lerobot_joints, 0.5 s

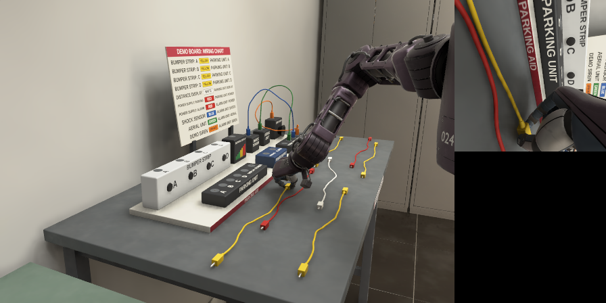R joints 62 94 -114 120 11 -76 80, 251 -521 13, -35 -54 -77, 86 -51 -3, 1, tips 13 30 104, 13 51 105, 5 37 59, -9 34 52, -17 33 48. Torso joints 674. Base. Camera 494 510 396, -6 -96 -26, -100 7 -1
{"j1.pos": 62.4, "j2.pos": 93.9, "j3.pos": -113.9, "j4.pos": 119.8, "j5.pos": 10.9, "j6.pos": -75.8, "j7.pos": 80.0, "grip.pos": 1, "thumb_x.pos": 12.5, "thumb_y.pos": 30.2, "thumb_z.pos": 104.2, "index_x.pos": 13.2, "index_y.pos": 50.8, "index_z.pos": 105.2, "middle_x.pos": 5.5, "middle_y.pos": 36.6, "middle_z.pos": 58.9, "ring_x.pos": -8.6, "ring_y.pos": 34.1, "ring_z.pos": 52.5, "little_x.pos": -17.5, "little_y.pos": 32.6, "little_z.pos": 47.8, "t1.pos": 674.4, "forward.pos": 0.0, "left.pos": 0.0, "turn_left.pos": 0.0}

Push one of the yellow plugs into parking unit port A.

{"j1.pos": 71.1, "j2.pos": 107.7, "j3.pos": -104.0, "j4.pos": 130.4, "j5.pos": 24.1, "j6.pos": -71.9, "j7.pos": 66.1, "grip.pos": 0, "thumb_x.pos": 13.6, "thumb_y.pos": 41.9, "thumb_z.pos": 99.9, "index_x.pos": 15.1, "index_y.pos": 39.0, "index_z.pos": 101.3, "middle_x.pos": 5.5, "middle_y.pos": 36.6, "middle_z.pos": 54.6, "ring_x.pos": -8.5, "ring_y.pos": 34.0, "ring_z.pos": 49.6, "little_x.pos": -17.4, "little_y.pos": 32.6, "little_z.pos": 44.4, "t1.pos": 675.1, "forward.pos": 0.1, "left.pos": 0.0, "turn_left.pos": 0.0}
